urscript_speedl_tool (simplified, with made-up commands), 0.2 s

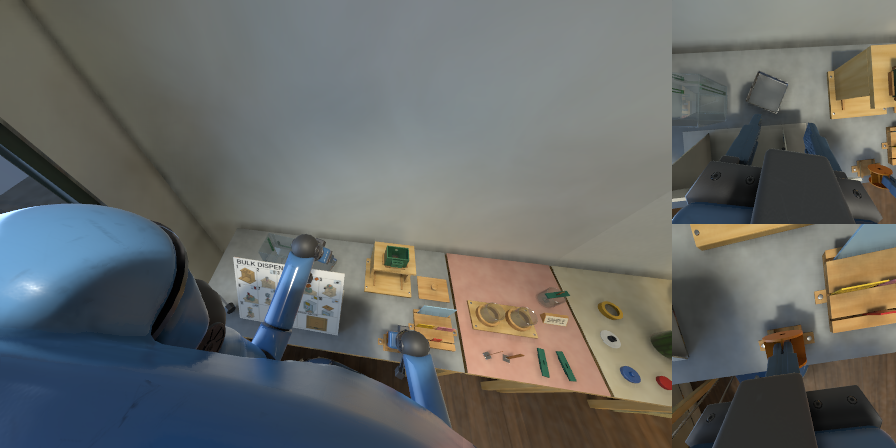R 224 914 167, 3 97 26, 99 0 -14, 2. L -51 750 422, 16 91 39, 92 0 -39, 62. Base. Camera 1003, 0 79 61, 100 0 0

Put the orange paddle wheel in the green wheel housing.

right: speedl(in_tool([0.170, -0.023, -0.137, 0.02, 0.00, -0.09]), a=5)
right: rq_move(255)
left: speedl(in_tool([0.000, 0.000, 0.000, 0.00, 0.00, 0.00]), a=5)
left: rq_move(88)
set_base([0.000, 0.000, 0.00])
